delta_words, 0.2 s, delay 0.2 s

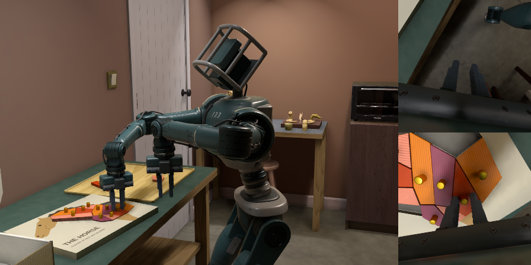R -305 570 1516, 0 100 0, 88 0 48, 22. L -113 459 1329, 1 100 0, 100 -1 7, 22. Base. Camera 616, 0 20 98, 100 2 0

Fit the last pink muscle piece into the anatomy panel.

R left 1 up 23 away 2 tipaway 0 L left 89 down 18 near 4 cw 2
